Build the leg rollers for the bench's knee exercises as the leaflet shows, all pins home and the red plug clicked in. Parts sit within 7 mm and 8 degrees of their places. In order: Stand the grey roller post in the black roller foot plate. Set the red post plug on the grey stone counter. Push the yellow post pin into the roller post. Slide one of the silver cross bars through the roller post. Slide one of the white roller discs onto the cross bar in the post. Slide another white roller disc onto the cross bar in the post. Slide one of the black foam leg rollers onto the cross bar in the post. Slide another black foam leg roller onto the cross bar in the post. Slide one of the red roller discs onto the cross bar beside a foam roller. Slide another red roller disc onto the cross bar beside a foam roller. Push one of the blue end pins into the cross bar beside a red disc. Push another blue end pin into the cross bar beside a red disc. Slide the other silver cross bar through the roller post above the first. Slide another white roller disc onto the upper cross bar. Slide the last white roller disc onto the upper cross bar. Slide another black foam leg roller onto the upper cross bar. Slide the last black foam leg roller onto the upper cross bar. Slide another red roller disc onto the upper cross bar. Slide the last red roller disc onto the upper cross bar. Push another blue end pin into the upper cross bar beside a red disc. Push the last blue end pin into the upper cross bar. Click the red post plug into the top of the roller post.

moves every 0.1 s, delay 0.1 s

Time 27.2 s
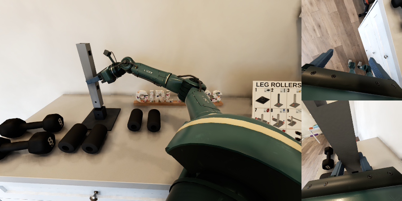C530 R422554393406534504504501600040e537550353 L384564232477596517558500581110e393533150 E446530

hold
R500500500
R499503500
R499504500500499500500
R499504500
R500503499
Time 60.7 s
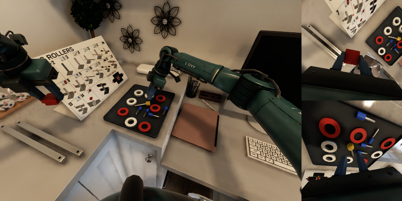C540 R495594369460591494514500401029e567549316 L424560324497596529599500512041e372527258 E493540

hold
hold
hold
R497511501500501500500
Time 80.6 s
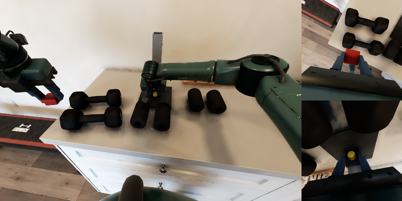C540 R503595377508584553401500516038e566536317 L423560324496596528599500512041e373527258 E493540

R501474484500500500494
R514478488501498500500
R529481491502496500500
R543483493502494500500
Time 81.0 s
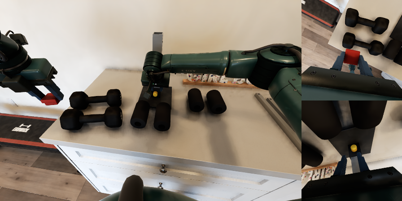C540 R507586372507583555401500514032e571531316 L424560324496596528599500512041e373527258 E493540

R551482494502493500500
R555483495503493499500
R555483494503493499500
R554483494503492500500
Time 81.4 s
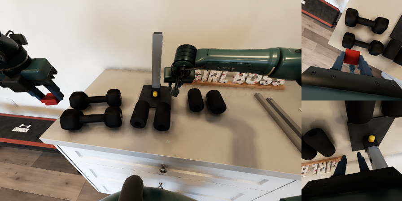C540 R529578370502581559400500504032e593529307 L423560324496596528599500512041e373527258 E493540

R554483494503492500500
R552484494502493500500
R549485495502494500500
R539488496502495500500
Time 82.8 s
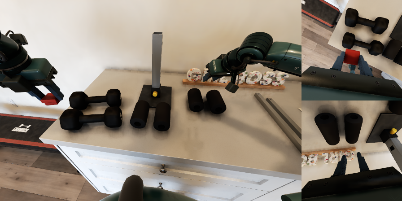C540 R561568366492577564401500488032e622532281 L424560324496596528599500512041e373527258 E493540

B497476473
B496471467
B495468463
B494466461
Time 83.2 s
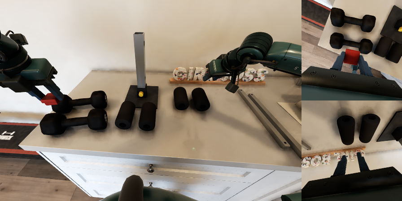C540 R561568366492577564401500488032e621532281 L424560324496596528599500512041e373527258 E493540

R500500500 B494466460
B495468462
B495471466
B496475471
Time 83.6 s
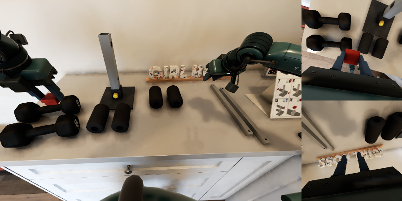C540 R561568366492577564401500488032e621532281 L423560324496596528599500512041e372527258 E493540

B497480478
B498487485
B499494493
hold
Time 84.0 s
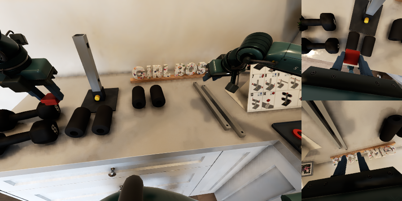C540 R561568366492577564401499488032e621532281 L423560324496596528599501512041e372527258 E493540

hold
hold
hold
R509513500
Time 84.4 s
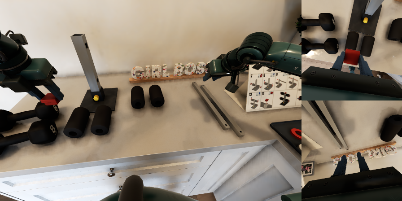C540 R561568366492577564401500488032e621532281 L423560324496596528599500512041e373527258 E493540

R517528499
R525540499
R528544499500499500500
R525539499
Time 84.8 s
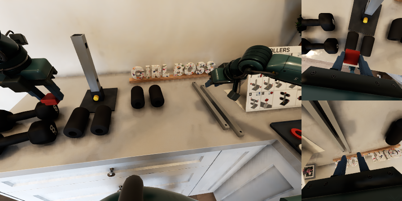C540 R567578366492577564401500488032e624536277 L423560324496596528599500512041e373527258 E493540

R518528499
R510514500
R504505500
hold
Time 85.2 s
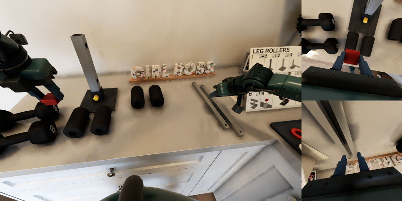C540 R575590366492577564401500487032e626539273 L423560324496596528599500512041e372527258 E493540

hold
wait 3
R499500501
hold
R499500500
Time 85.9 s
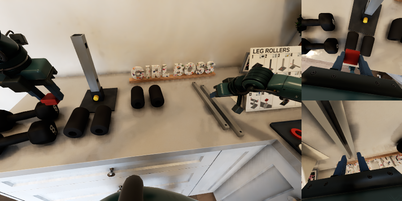C540 R575590366492577564401500487032e626539273 L423560324496596528599500512041e373527258 E493540

hold
hold
R499511502
R499522504501500499500
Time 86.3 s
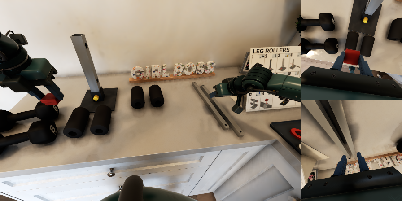C540 R575591367492577564401500487032e626539273 L423560324496596528599500512041e373527258 E493540

R499527503
R500526502
R500523501
R500520500
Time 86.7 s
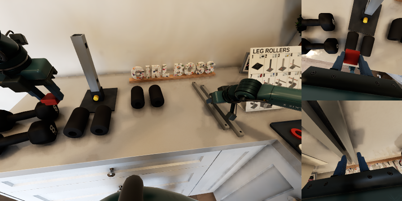C540 R574603368492576564401500488032e625542276 L423560324496596528599500512041e373527258 E493540

R500516500
R500512500
R500506500
R500502499
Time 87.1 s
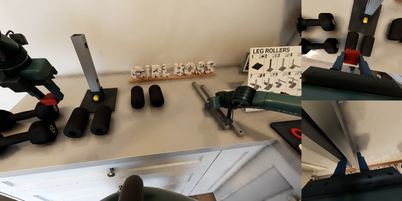C540 R574608368492576564401500488032e624544277 L423560324496596528599500512041e373527258 E493540

Re500496501
R500500500
hold
R500500500500500500468
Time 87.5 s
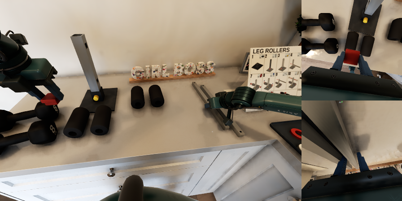C540 R574608368492576564401500488032e624543277 L423560324496596528599500512041e373527258 E493540

hold
hold
hold
hold
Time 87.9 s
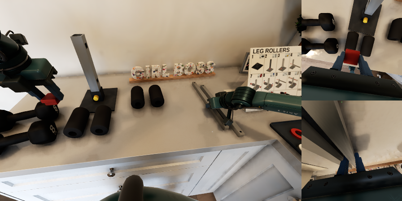C540 R574608368492576564401500487020e624543277 L423560324496596528599500512041e373527258 E493540

hold
R500485500 L504502501
R500469501499502501500 L507504502500499500500
R498460503499509506500 L509505502
R498462504498516512500 L509505501
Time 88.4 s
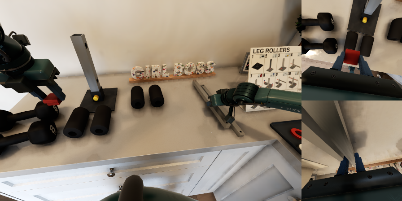C540 R574602368492577563401500488020e624541276 L425561324496596528599500513041e373527259 E493540

R497468505498521515500 L510506502500499500500
R497472505497524517500 L512506503
R496475505496525518500 L513507503501499500500
R496476505496525518500 L514507503501499500500
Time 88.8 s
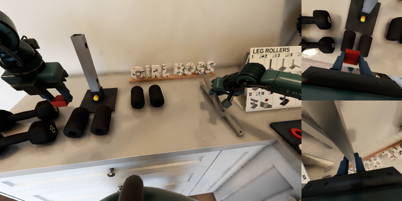C540 R573589369495579561404480518020e624539278 L429564325496596528599500514041e375527263 E493540

R496475505497526518500 L515508503500498500500
R496475505497526517500 L516508504
R496476505497525518500e494490508 L516509504500499500500
R495476505497524518500 L516509504501499500500
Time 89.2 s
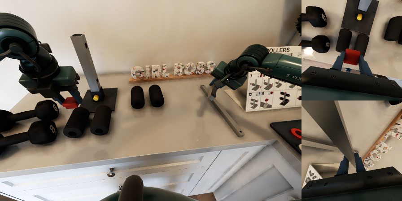C540 R571578371496583556430458558020e620535283 L437567327495596528599500516041e379527269 E493540

R496475505496525517500 L516509503501498500500
R495475504496525517500 L516508503
R495475505497525517500 L516508504500499500500
R495476505497525517500 L516508504500498499500
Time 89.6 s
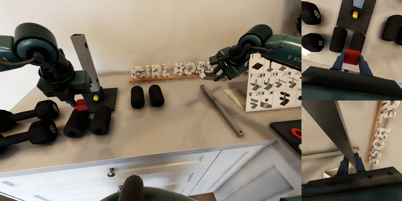C540 R570569373495585552463450578020e618532285 L443571328494595529598501518041e382527273 E493540

R496476505496526517500 L516509503
R496477504496525517500 L516509503501499500500e512498512
R496478504496526517500 L516509504
R497481504496526517500 L516508504501498500500
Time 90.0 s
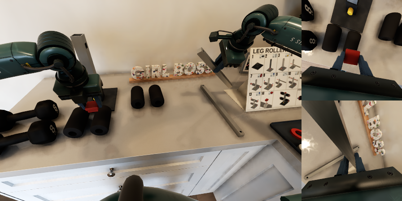C540 R568559375491587548508452588020e615530289 L450575330494595529598500520041e386528278 E493540

R496484504495526516500 L516509504
R497487503494525515500 L515509504500498500500
R497490502494526515500 L516509503
R498493502494526515500e495494504 L516508503500499500500
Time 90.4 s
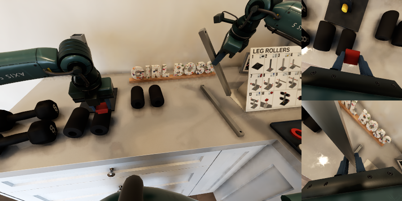C540 R566552377488589544550467580020e612527292 L456578332493595530597500523041e392528284 E493540

R497495502493526515500e496495502 L516508504501499500500
R498497501492526515500 L516508504501498500500
R499500501492526515500 L516509503
R499502500491526514500 L516509503500499500500
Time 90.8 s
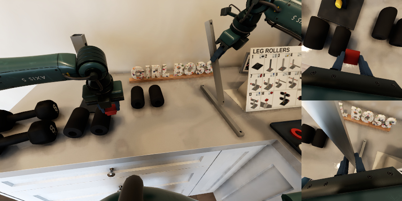C540 R565551378483590539582491556020e609526294 L463582333492595530597500525041e397529289 E493540

R498502500491526514500 L516509504500499500500
R497502500491526514500 L516508504501498500500
R498502501491526514500 L516508504
R499502501491526514500 L516508503500499500500
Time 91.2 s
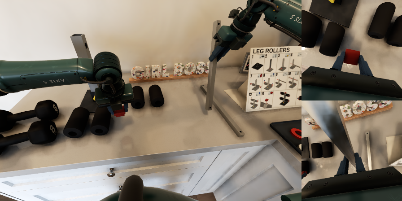C540 R565552378477591533597519516020e608527296 L471586335492595530596500527041e405531294 E493540

R499501501491526514500 L516509503500499500500
R499502500491526515500 L516509504501498500500
R499502500491526515500 L515508504
R500503500490525514500 L513507503500499500500
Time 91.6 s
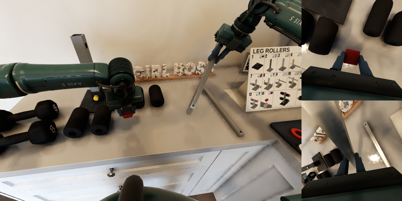C540 R564553378470590531591537480020e608528296 L477590336491595530596500529041e411533297 E493540

R500504499488525514500e502499497 L512508502500499500500
R501505499488525514500e502501499 L510509502
R502505498487525514500e503504498 L509509502
R502507498486525514500e503503497 L507508502500499500500
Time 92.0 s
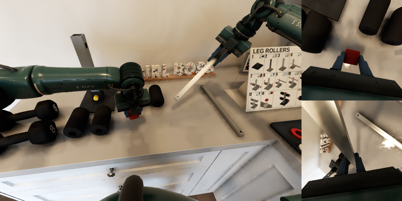C540 R564555378462588529563548439020e610530295 L483594338490595530595500530041e417535299 E493540

R503508497486524514500e504504497 L505507501
R504508497485524513500 L504507500
R505509496484523513500 L504507501
R505509496484523514500 L503508501
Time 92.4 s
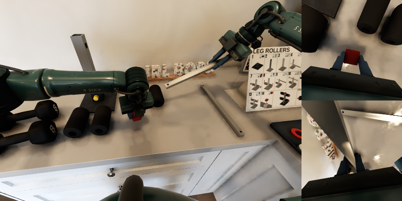C540 R565559378455586526532542415020e611531294 L485596338490595530595500531041e418537300 E493540

R505510496484523514500 L502509500
R505509496485523514500 L501509500
R505509497485523514500 L500508500
R505508497485521513500 L500507500
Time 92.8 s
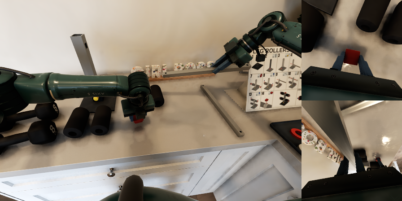C540 R567563376446581523493523403020e613534292 L486600339490595530595500531041e420539300 E493540

R504507498488517510500 L501507500
R503505498491512508500 L500506500
R501502498495507505500
hold
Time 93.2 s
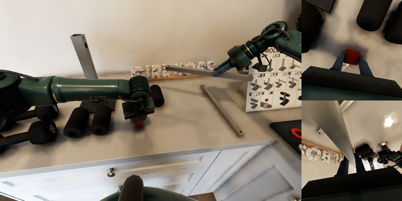C540 R569566375440577523466501406020e615536289 L486603339490595530595500531041e420540300 E493540

hold
hold
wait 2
R500498500501500501500 L500502499
L500504499
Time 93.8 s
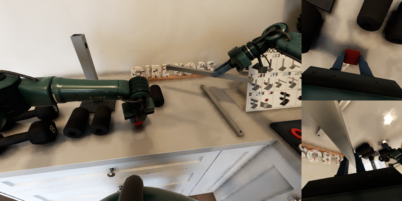C540 R569567375440576523464499407020e616537289 L486603339490595530595500531041e420540300 E493540

L500505500
L500505500
L500505499
L500505499501499500500e501498501
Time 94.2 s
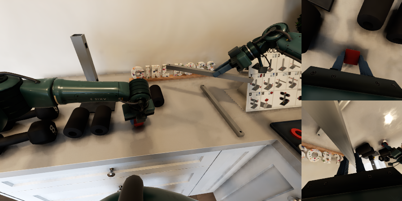C540 R569567375439576523464500407020e616537289 L486605339490595530595500531041e420541300 E493540

L500505500e500498500
L500505500
R500499500 L500505499
R500499500 L500500500
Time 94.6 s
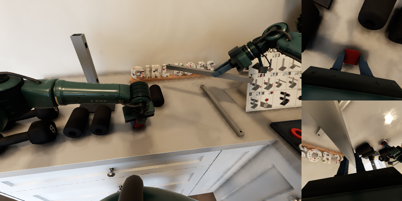C540 R569566375439576523464500407020e616537289 L486607339490594531595500532041e420541301 E493540

hold
hold
hold
hold
hold
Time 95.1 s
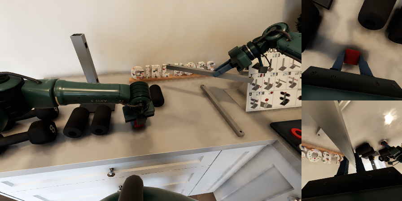C540 R569566375439576523464500407020e616537289 L486607339490595531595500532041e420541301 E493540

L499500499500500500510
hold
hold
hold
R501499499 L500497500
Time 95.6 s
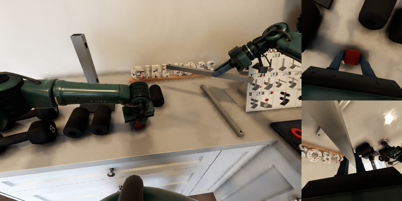C540 R569566375439576523464500407020e616537289 L486607338490595531595500532051e420541301 E493540

R505501496 L500485500
R509503493 L499472500
R514505491 L494465498500501500500
R517506489 L486464496
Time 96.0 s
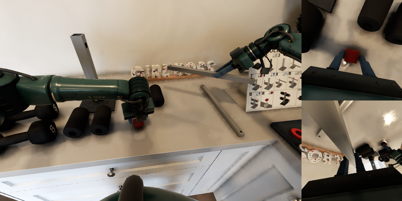C540 R571567374439576523464500407020e617537287 L486601338490595531595500532051e420538300 E493540

R520507487 L470467493499503499500
R521508486 L457471490499504499500
R522509485 L450473488499505500500
R522509485 L450473487498505500500
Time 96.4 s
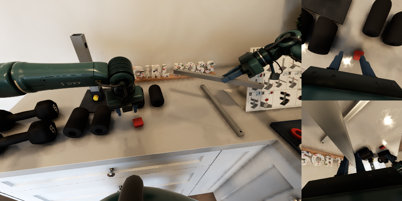C540 R579571369439576524464500407020e621539281 L474587336492595531596499528051e407531295 E493540

R524509484 L449473487498505500500
R523509484 L449474487499504500500e460491463
R522509485 L447474487499504500500
R520508487 L449474487499505500500
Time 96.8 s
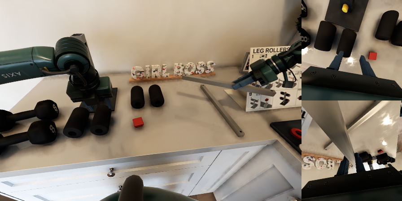C540 R589575362439576524464500407020e625540274 L452576330494595530598499521051e388528280 E493540

R517507489 L451474488499505500500
R515505491 L452475489499504500500
R511504492 L462480491499503500500
R509503494 L472486493499503501500
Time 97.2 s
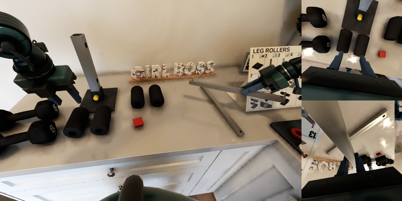C540 R597578358439576524464500407020e627541270 L431565325497596529599499514051e375527263 E493540

R505502497 L485493496
R502500499
hold
hold
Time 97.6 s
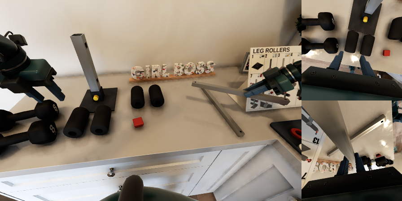C540 R599580356439576524464500407020e628541268 L423561323497596528599500512051e372528257 E493540

hold
hold
B500501504
B501503514
B502507529
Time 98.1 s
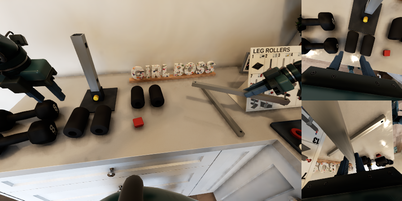C540 R599580356439576524464500407020e628541268 L423561323497596528599500512051e372528258 E493540

B503511544
B504514556
B504516566
B505518572
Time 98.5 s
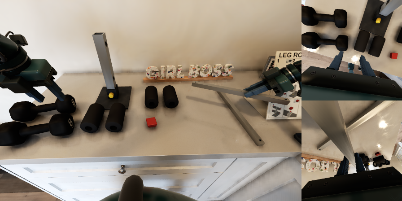C540 R599580356439576524464500407020e626541271 L423561323497596528599500512051e370528254 E493540

B505518574
R500498500501500500500 B504518573
B504516567
B504514559
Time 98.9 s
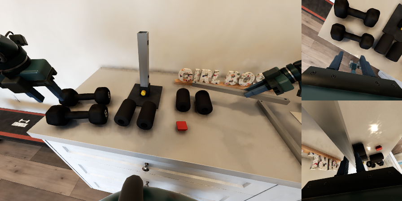C541 R599580356440576523464500407020e628541268 L423561323497596528599500512051e372528257 E493540

B503512548
B502509535
B501505520
hold
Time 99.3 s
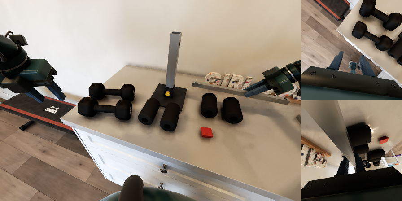C541 R599579356440576524464500407020e628541268 L424561323497596528599500512051e373528257 E493540

L501499500500500500500
hold
L499500500
hold
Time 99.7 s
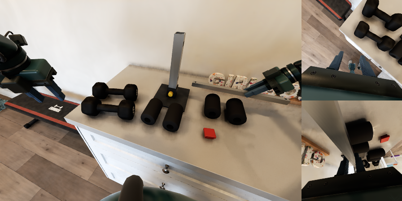C540 R599580356440576524464501407020e628541268 L423561323497596528599500512051e372528257 E493540

hold
hold
R494499508
R488499516500499500500
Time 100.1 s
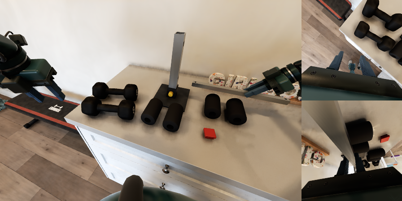C540 R599580356440576524464501407020e628541268 L423561323497596528599500512051e372528258 E493540

R485500518
R485499515
R486499511
R487499508
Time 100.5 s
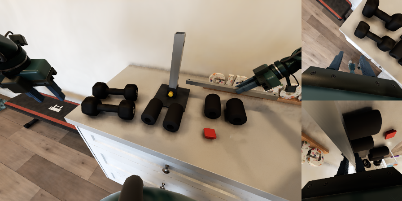C540 R593580363440576523464500407020e625541275 L423561323497596528599500512051e372528257 E493540

R491499504
R497499501
hold
hold
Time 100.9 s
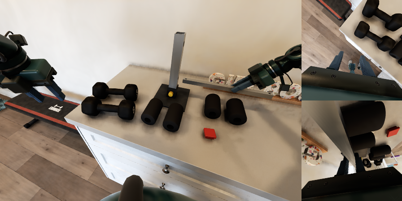C540 R590580365440576523464500407020e624541277 L423561323497596528599500512051e372528258 E493540

hold
hold
hold
R501499499
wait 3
R499498500
R497498501
